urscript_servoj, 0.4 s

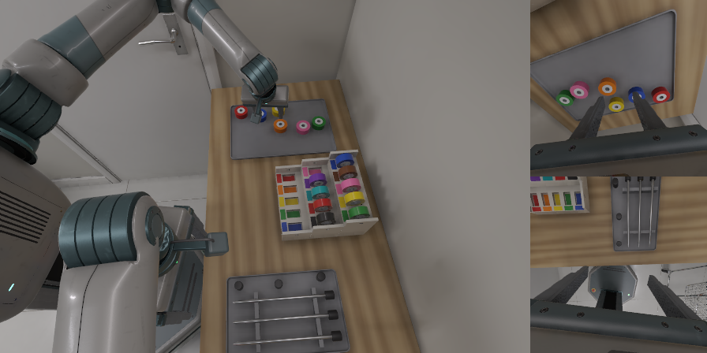R joints 98 17 -79 119 -77 98 -77, 442 -5 1061, 0 0 -100, 0 -100 0, 128. L joints 106 68 -121 112 71 -87 -44, 530 533 900, 4 38 -92, -100 0 -5, 60. Torso joints 689. Base. Camera 600 -58 1556, -8 47 -88, 99 11 -3
servoj([1.7081, 0.3041, -1.3785, 2.0789, -1.3422, 1.7090, -1.3381]) # right
rq_move(0) # right
servoj([1.8549, 1.1843, -2.1150, 1.9518, 1.2465, -1.5108, -0.7663]) # left
rq_move(135) # left
set_torso([0.689])
set_base([0.000, 0.000, 0.0000])

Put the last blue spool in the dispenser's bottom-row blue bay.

servoj([1.7092, 0.3045, -1.3775, 2.0774, -1.3407, 1.7100, -1.3395]) # right
servoj([1.7329, 1.1719, -2.2061, 2.0516, 0.9072, -1.6942, -0.6399]) # left
set_torso([0.688])
